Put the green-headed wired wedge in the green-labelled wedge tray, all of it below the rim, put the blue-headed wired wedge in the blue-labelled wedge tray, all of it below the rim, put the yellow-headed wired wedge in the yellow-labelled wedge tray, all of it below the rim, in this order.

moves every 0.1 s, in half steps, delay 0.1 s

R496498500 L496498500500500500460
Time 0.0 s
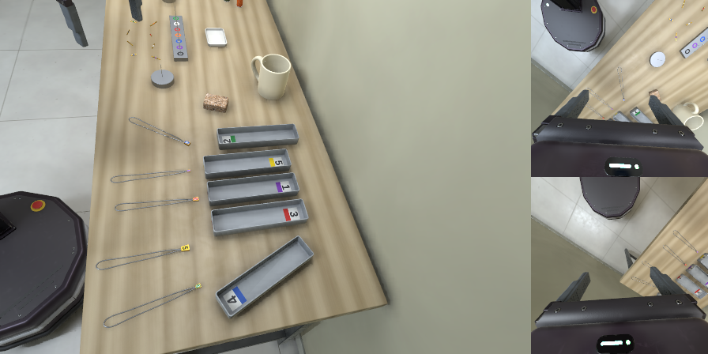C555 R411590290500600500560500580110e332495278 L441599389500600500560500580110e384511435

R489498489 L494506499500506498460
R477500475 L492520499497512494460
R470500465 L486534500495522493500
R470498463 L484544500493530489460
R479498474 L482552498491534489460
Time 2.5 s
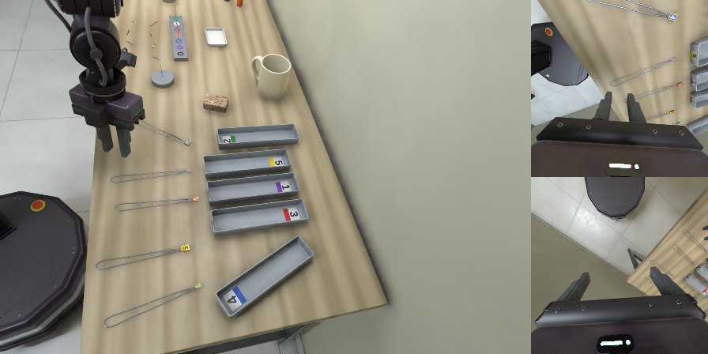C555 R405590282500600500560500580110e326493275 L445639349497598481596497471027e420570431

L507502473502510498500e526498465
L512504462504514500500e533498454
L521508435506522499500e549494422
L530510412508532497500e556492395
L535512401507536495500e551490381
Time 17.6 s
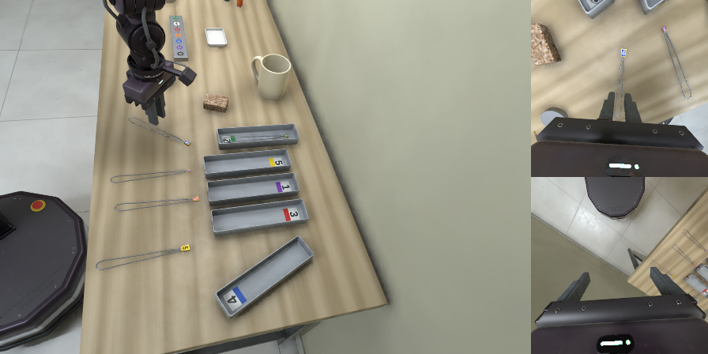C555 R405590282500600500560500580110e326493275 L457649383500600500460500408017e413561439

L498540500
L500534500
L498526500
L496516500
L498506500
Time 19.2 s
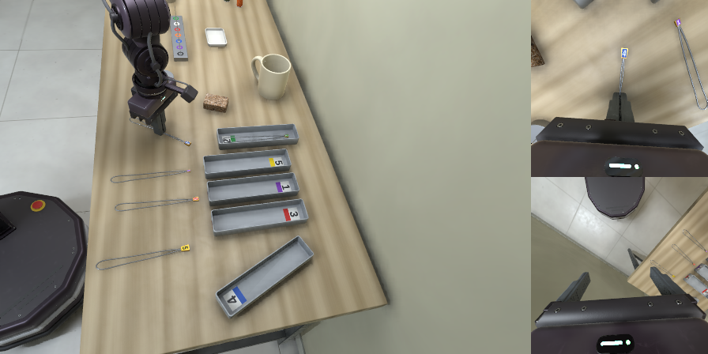C555 R405590281500600500560500580110e326493275 L457659383500600500460500408001e415561436

hold
hold
L496480502
L498458500
L507442487498498500500
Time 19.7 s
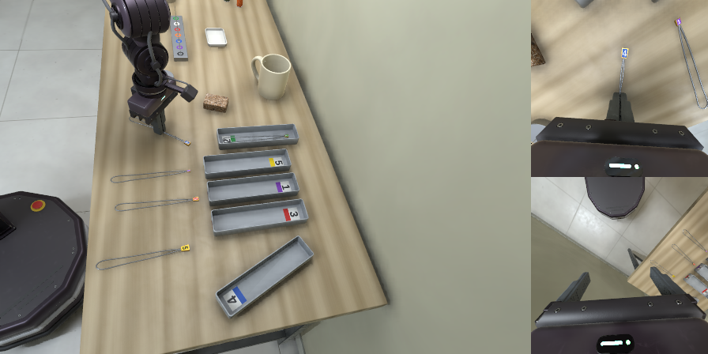C555 R405590282500600500560500580110e326493275 L457658383500600500460500408001e415561437

L515442472496494500500
L530460450492484503500
L544484430489474505500
L555498419485468506500e551478438
L558500415484468504500e547480440
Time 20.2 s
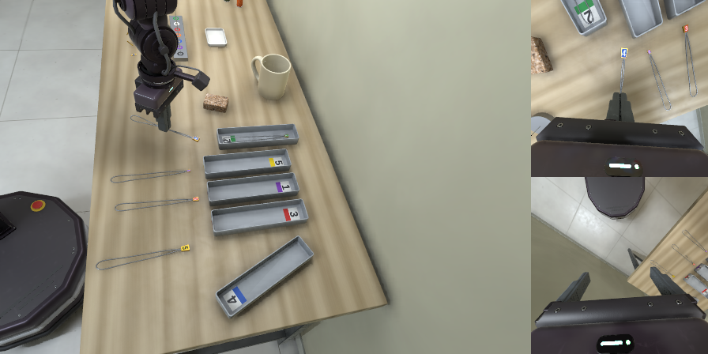C555 R404590282500600500560500580110e326493275 L464647373498600494471494404001e420558432

L560498414484468500500e543488435
L558500415484468500500
L558500413482468500500
L558500413482468498500
L560500414483468496500
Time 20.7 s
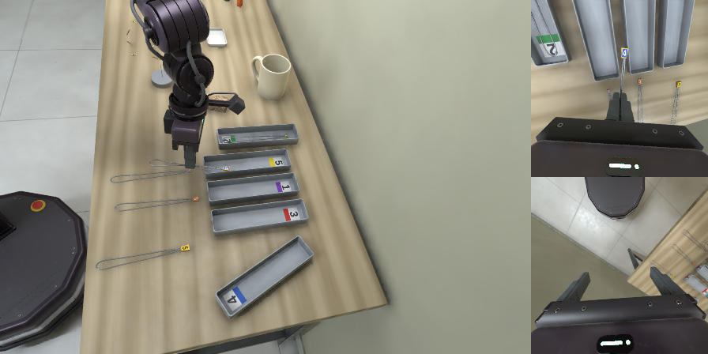C555 R405590282500600500560500580110e326492275 L481647349500598478502478402001e431555415

L562500414483468496500
L562500414483470496500
L563498416483470494500e518514431
L563498416483468492500
L565498416485466492500
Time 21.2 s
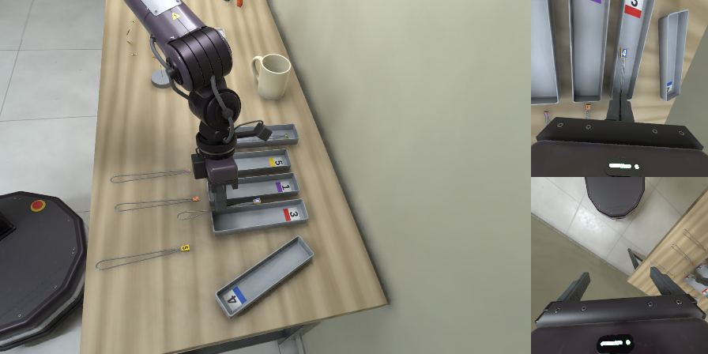C555 R405590282500600500560500580110e326493275 L499648325511593465529463412001e437559397

L565500418485468492500
L561498420487470489500
L551498436489474489500
L537498451491480491500
L520498478495488495500
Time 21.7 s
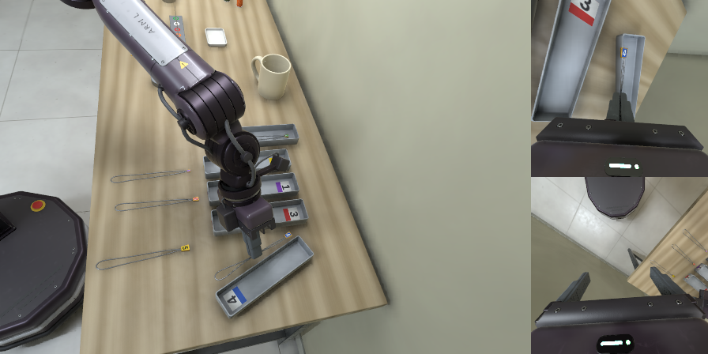C555 R405590281500600500560500580110e326493275 L516648303528586458549450429001e438566376

L504496496
hold
hold
hold
hold
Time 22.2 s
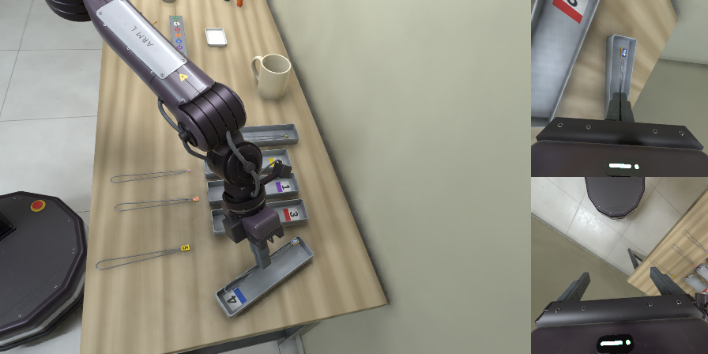C555 R405590282500600500560500580110e326493275 L519648300532585458552447433001e438568373

L502506496
L505514493500502500500
L505518489
L503518490
L501518492
